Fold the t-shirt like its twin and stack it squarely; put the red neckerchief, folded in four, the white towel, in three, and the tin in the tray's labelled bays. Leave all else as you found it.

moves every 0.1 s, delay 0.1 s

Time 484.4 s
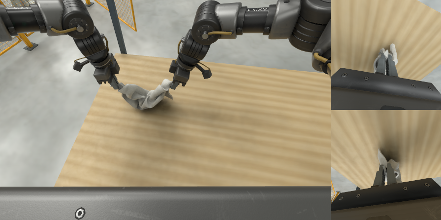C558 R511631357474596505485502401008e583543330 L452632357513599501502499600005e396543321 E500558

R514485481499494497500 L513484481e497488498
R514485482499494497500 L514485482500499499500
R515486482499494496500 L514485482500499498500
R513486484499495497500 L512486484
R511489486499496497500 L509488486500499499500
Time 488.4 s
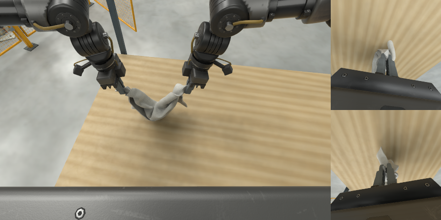C558 R522621344482598500501500400007e590534327 L462621343517598500499500600005e396538320 E500558

hold
hold
hold
hold
hold
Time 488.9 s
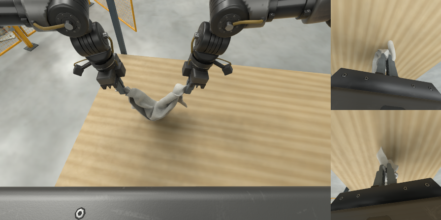C558 R522621344482598500501500400007e590534327 L462621343517598500499500600005e396538320 E500558

hold
hold
hold
hold
hold
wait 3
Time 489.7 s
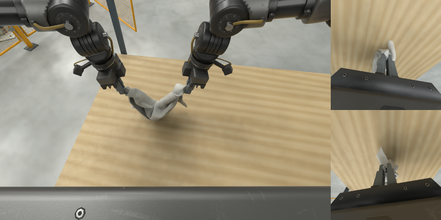C558 R522621344482598500501500400007e590534327 L462621343517598500499500600005e396538320 E500558

hold
hold
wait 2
L500499500
R502499499 L499498500
R503498499 L498498499
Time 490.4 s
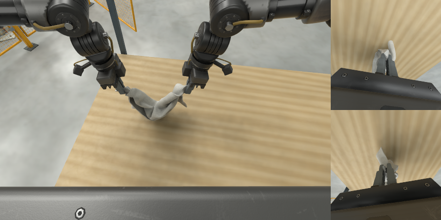C558 R522621343482598500501500400007e590534327 L462621343517598500499500600005e396538320 E500558

R504497500500500501500 L498497499501500499500
R504496500 L497497499
R505497499500500501500 L497497500500499498500
R505497499500500501500 L497497500
R505497499 L496497499
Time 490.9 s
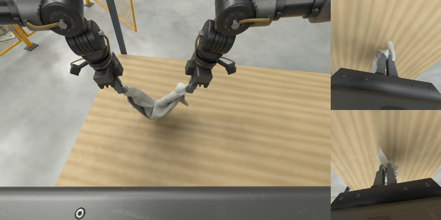C558 R525619343480598500500500400007e594533326 L460619343520598501499500600005e393538319 E500558

R505497499500500501500 L496496499500500499500
R505497499500500502500 L497496499
R505497500 L497497500500500498500
R505497500 L497497500
R505497499500500501500 L497497500
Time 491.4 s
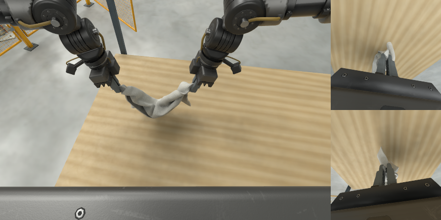C558 R527618343478598500500500400007e598533324 L459618343522598500499500600005e390538317 E500558

R505496499 L496496499500500499500
R505496500500500502500 L497496499
R505496500 L497497499500500498500
R505497499500499501500 L497497500
R505497499500499501500 L496497500500499499500
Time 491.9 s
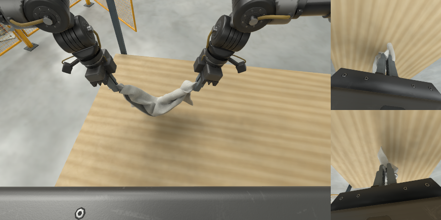C558 R530616343476597500501500400007e602532323 L457616342524597500500500600005e387537315 E500558

R504497500500500501500 L496497500500499499500
R505497500500500501500 L497497499
R505497499500500501500 L497497499500500499500
R505497499500500502500 L497497499500500498500
R505497499 L496497499
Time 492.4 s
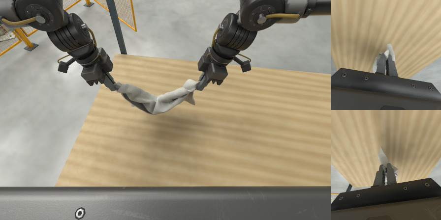C558 R533614343474596500501500400007e606532321 L455615342526597500499500600005e384537314 E500558

R505497500 L496497499
R505496500500500501500 L497496499500500499500
R505496500 L497496500
R505497499500500502500 L497497500500500498500
R505497499 L497497500
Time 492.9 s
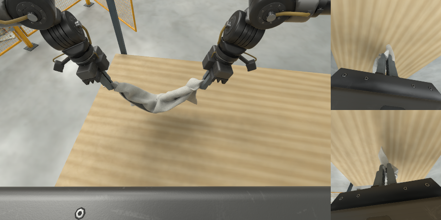C558 R535613343472596500501500400007e609532319 L453613342528596500499500600005e382537312 E500558

R505497499 L497497499
R505497500500500501500 L497497499501499499500
R505497500 L497497499
R505497499500500502500 L496497500500500498500
R505496499 L497496500
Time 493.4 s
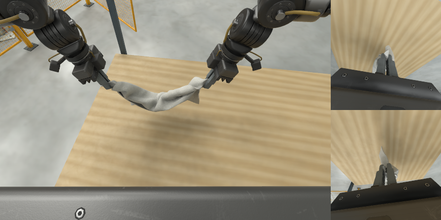C558 R537611343470595500500500400007e613532317 L452612342530595501499499600005e379537310 E500558

R505497499 L497497499
R504497500499499501500 L497497499500499499500
R505497499 L496497500500499498500
R505497499500500501500 L496496500
R505497499 L496496499500500499500
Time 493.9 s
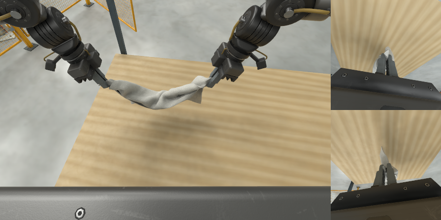C558 R540610342468595500501500400007e616532315 L450610341532595501499500600005e377537308 E500558

R505496500500500502500 L497497499500500499500
R505496500 L497497500
R505497500500500501500 L497497500500500499500
R505497499500500501500 L497496500500500498500
R505497499 L496497499
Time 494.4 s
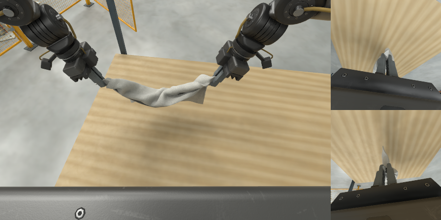C558 R543608342466594500501500400007e619532313 L448608341535594500499500600005e375537306 E500558

R505497499500500501500 L496497499
R505497500500500502500 L497497499500499499500
R505497500 L497496500
R505497500500500501500 L497496500500500498500
R505496499500500501500 L497497499
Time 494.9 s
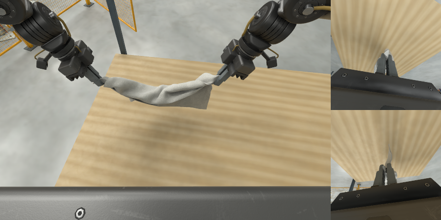C558 R545607342464593500501500400007e622532311 L446607341537593501499500600005e372536304 E500558

R505496499 L496497499
R505497499500500501500e505497495 L496497499500500499500
R505497500500500502500e504497495 L497497500
R505497500 L497497500500499498500
R505496500 L497496500
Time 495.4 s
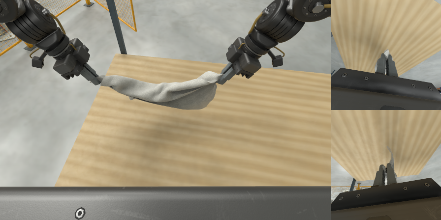C558 R548605342462592500500500400007e625531308 L445605341538592501499500600005e370536302 E500558

R505497499500499501500 L496497499500500499500
R505497499 L496497499500500499500
R505497499500500502500 L497497499
R505496500 L497497499500500499500e495497495
R505497500500500501500 L497497499500500499500e496495495
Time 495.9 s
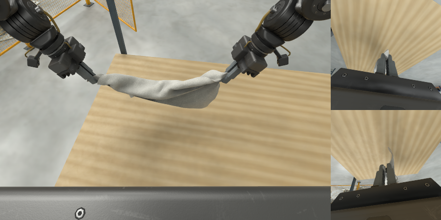C558 R550603342460592500501500400007e628531306 L443603341540592501499500600005e368536300 E500558

R505497499500500501500 L496496500500500498500e496498495
R504497499 L497496500
R504497499500500501500 L497498500
R503498500 L498499500
L499499500
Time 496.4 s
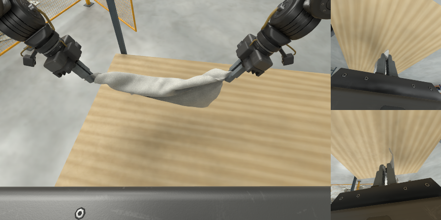C558 R553602342458591500501500400007e630531304 L442602341542591500499500600005e367535298 E500558

hold
hold
hold
hold
hold
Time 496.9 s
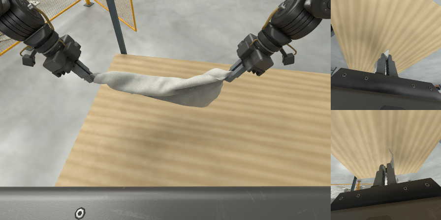C558 R553602342458591500501500400007e630531304 L442602341542591500499500600005e367535298 E500558

hold
hold
hold
hold
hold
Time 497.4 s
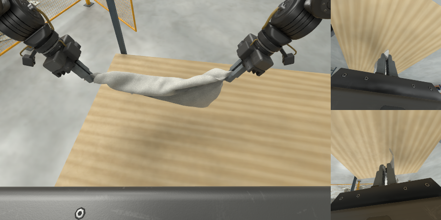C558 R553602342458591500501500400007e630531304 L442602341542591500499500600005e367535298 E500558

hold
hold
hold
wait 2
R501499500 L499499500500499499500
R502499500500500501500
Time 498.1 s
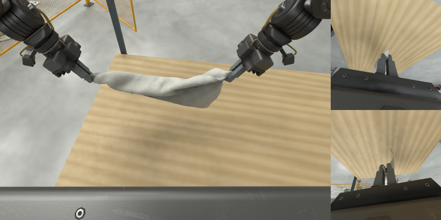C558 R553602342458591500501500400007e630531304 L441602341542591501499500600005e367535298 E500558

R502499499 L498499499
R503499499500500501500 L497499499500500499500
R504499500500500501500 L497499500
R504498500500500501500 L496499500500500498500
R504498500500500502500 L496498500
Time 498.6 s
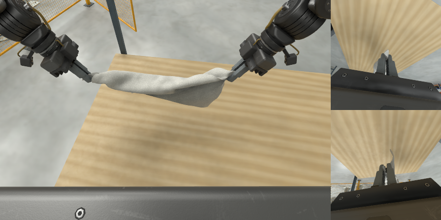C558 R554601342457590500501500400007e632531302 L440602341544590501499500600005e365536297 E500558

R504498500 L496498500
R504499499 L496498500500500499500
R504499499500500501500 L496499499
R504499500 L496499499500499498500
R504499500500500502500 L496498500
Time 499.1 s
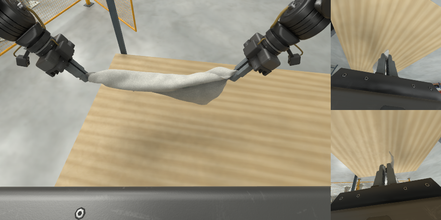C558 R556601342454589500501500400007e634532301 L438601340546589501499500600005e364536295 E500558

R504498500 L496498500500500499500
R504498500500499501500 L496498500500500499500
R504498500500499501500 L496499500
R504499499500500501500 L496499500500500498500
R504499499500500501500 L496499500
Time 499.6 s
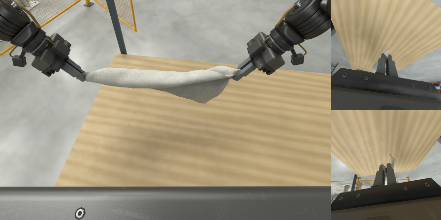C558 R558600342453588499501500400007e636533299 L436600340548588500499500600005e362537293 E500558

R504499500500500502500 L496498500
R504498500 L496498500500499499500
R505499500500500501500 L496499500500499498500
R504499500500500501500 L496499499
R499500500500500500500 L500500500
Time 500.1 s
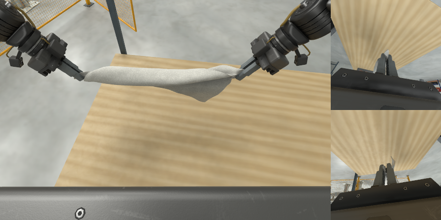C558 R560600342450587499501500400007e638534297 L434600340550587501499500600005e361538291 E500558

R498500499500500500500 L502500500
hold
hold
hold
R500499500
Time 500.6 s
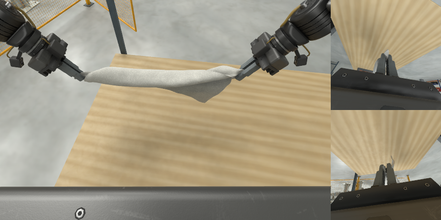C558 R560600342450587499501500400007e638534297 L435600341550587501499500600005e361538291 E500558

hold
hold
hold
hold
hold
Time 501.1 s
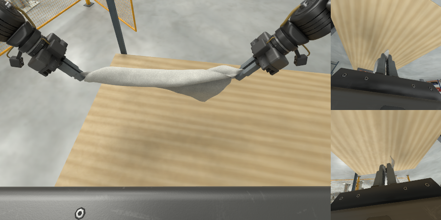C558 R560600342450587499501500400007e638534297 L435600340550587501499500600005e361538291 E500558

hold
hold
hold
hold
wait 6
R501496500e501496499 L499496499e499496499
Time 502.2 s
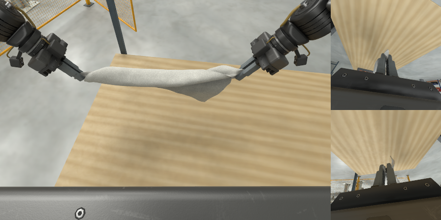C558 R560600342450587499501500400007e638534297 L435600341550587501499500600005e361538291 E500558

R500489500e501490499 L499489499e499490499
R500482499e501484499 L500482500e499484499
R500477499e500480499 L500477500e500480500
R501478499e500480499 L500478500e500480500
R501480500e500481500 L500480500e499482499
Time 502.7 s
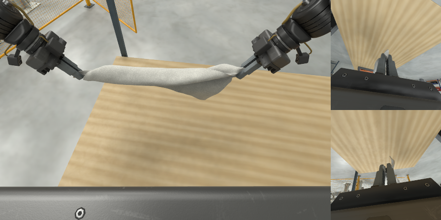C558 R560598342450587500501500400007e638533297 L435598341550587501499500600005e361536291 E500558

R500482500e501482500 L500482500e499483499
R500482500e500482500 L499482500e499482499
R500483500e501483500 L499483500e499483499
R500483500e501483500 L500482500e499483500
R500480500e501481500 L500480500e499481500
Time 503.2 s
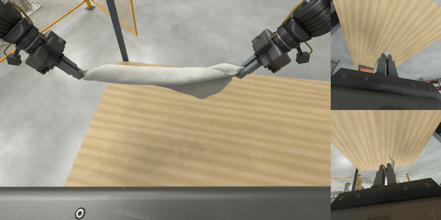C558 R560598342450587500501500400007e638534297 L435598340550587501499500600005e361538291 E500558

R501479499e501479499 L500480500e499479499
R501481499e501480499 L500481500e499480499
R500481500e500481500 L500480499e499481499
R500481500e500481500 L499480499e499482499
R500481500e500481500 L499481500e499482499
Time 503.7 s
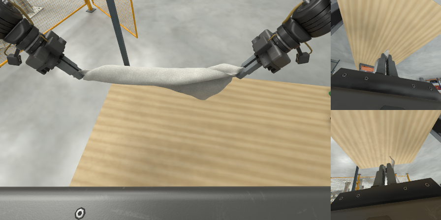C558 R560598342450587500501500400007e638533297 L435597340550587501499500600005e361537291 E500558

R500482500e501482500 L500483500e500482500
R501483500e501483500 L500483500e500482500
R501486500e501484500 L500486500e499483500
R501492499e501489500 L500492500e499489500
R500497499
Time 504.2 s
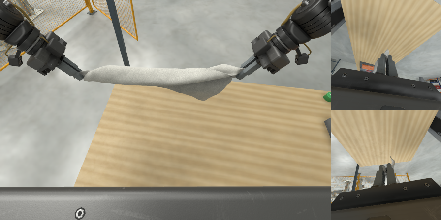C558 R560600342450587499501500400007e638534297 L435600341550587501499500600005e361538291 E500558

hold
L499499500
hold
hold
hold
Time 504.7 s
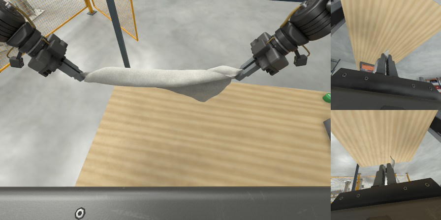C558 R560600342450587499501500400007e638534297 L435600340550587501499500600005e361538291 E500558

hold
hold
hold
hold
R498498500 L502503499500500499500
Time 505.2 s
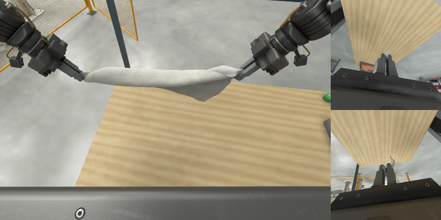C558 R559600342450587499501500400007e638534297 L435600340550587501499500600005e361538291 E500558

R496496499500500499500 L504508499500500498500
R492494498500500497500 L506514499500500497500
R489493498500500496500 L508519499500500497500
R486491498500500495500 L511524498501500496500
R484490497500500494500 L513527497501500495500
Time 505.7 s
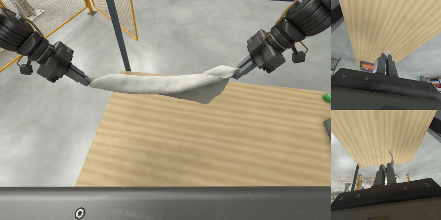C558 R555597341455589500501500400007e634531300 L439608340554584500499500600005e361543292 E500558

R484489497500500494500 L514529497500499495500
R484489497500500494500 L514529497500500495500
R485489497500500494500 L515529497500500495500
R485489497500499495500 L515528498501500495500
R487489498500499495500 L516527499501499495500e504517505
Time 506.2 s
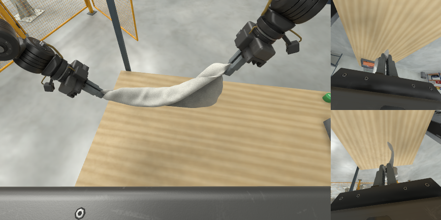C558 R546591339465594500501500400007e624523307 L447625338562579500500500600005e362554294 E500558

R488488499500500495500 L518526499500499494500
R490488499500500495500 L520525499500500493500
R490488499500500495500 L520526499500500494500
R491487500500500495500 L520526501500499494500
R490487500500500495500e480482503 L520526500500499494500
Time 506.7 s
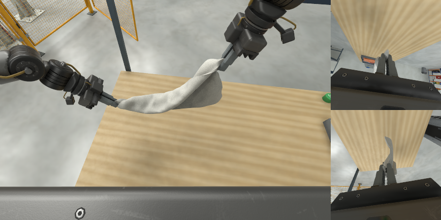C558 R541586339473596500501500400007e615516311 L457638338569572500500500600005e366565297 E500558

R490488500500500495500e479477500 L519525500501499493500
R490487499500500495500e478474498 L519525500501500493500
R490486499500500495500 L520525500500500494500
R491487499500500495500 L520525500500500494500
R491488500500500495500e478480498 L520525500500499494500
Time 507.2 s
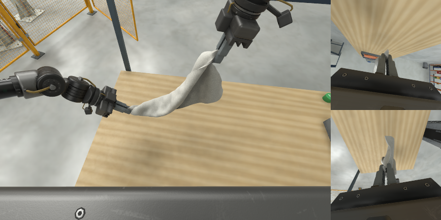C558 R536579339482598500501500400007e604504311 L467651339577564500500500600005e372578300 E500558

R491488501500500495500e476476495 L520525500500499494500
R489488500500500495500e475479496 L521525500501499494500
R488489499500500495500 L521524500501500495500
R486491499500500495500 L523523500500500496500e519520505
R485492500500500496500e474487498 L524522500500499496500e520519506
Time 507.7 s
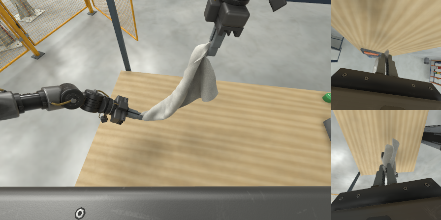C558 R530573339492600500501500400007e591495310 L478664339583556500500500600005e381590302 E500558

R485493500500500496500e473483495 L525522500500499496500e521520504
R485493500500500496500e473485495 L524521500500499497500e522521503
R485493499500500496500 L522518500500500497500
R487494499500500497500 L518516499
R491495500501500498500 L514512500500499498500
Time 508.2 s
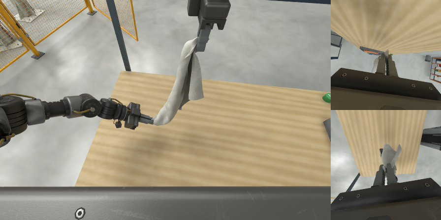C558 R522569339499600500501500400007e578489308 L491675339586551500500500600005e392599304 E500558

R494497500 L510508501
R497499500500500499500 L506504500
hold
hold
R500499499
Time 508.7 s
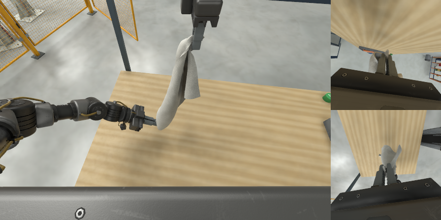C558 R521569339500600500501500400007e575488308 L492676339587550501499500600005e394602303 E500558

hold
hold
hold
hold
hold
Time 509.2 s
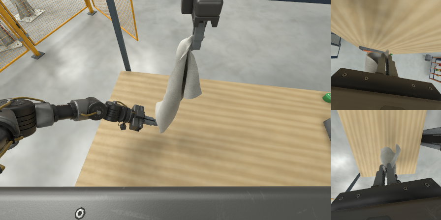C558 R521569339500600500501500400007e575488307 L492676339587550501499500600005e394602303 E500558

hold
hold
hold
hold
hold
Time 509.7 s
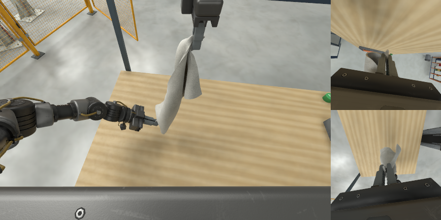C558 R521569339500600500501500400007e575488307 L492676339587550501499500600005e394602303 E500558

L500500500
hold
hold
hold
hold
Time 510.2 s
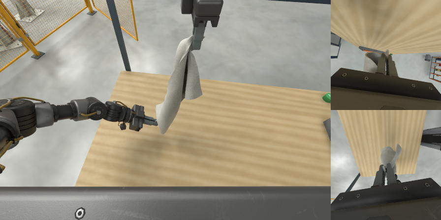C558 R521569339500600500501500400007e575488307 L492676339587550501499500600005e394602303 E500558

hold
hold
hold
hold
hold
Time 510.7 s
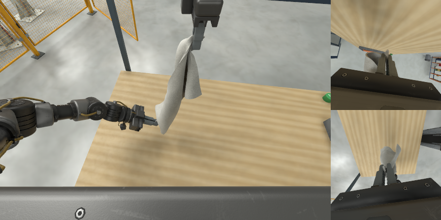C558 R521569339500600500501500400007e575488307 L492676339587550501499500600005e394602303 E500558

hold
hold
hold
hold
hold
